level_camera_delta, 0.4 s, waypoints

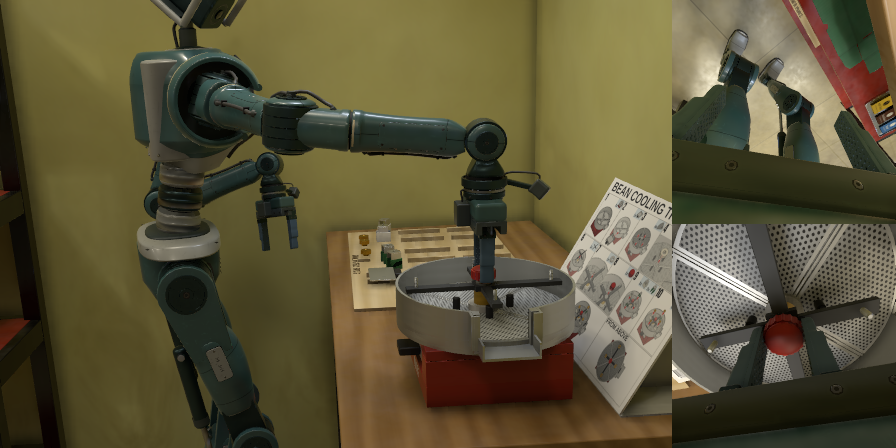R 217 371 1149, -1 100 1, 1 1 -100, 36. L -170 512 1877, 7 97 -23, 66 -22 -72, 110. Base. Camera 549, -1 24 97, 100 5 0

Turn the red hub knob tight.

R500499500498607500490 L500500500500500499500 B500500500
